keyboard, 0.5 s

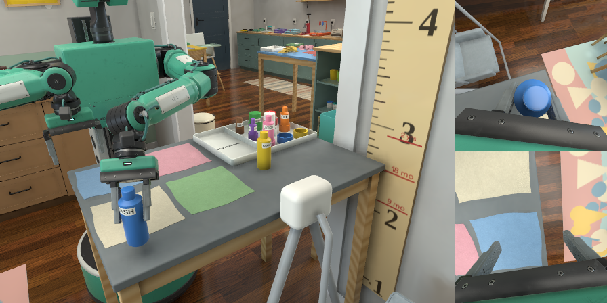R -428 358 823, 0 100 0, -83 0 -55, 110. L -215 389 559, 6 82 -57, -100 0 -10, 47. Base. Camera 489, -2 41 91, 100 5 0

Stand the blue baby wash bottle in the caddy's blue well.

L> d42 r50 w62 q4 x11
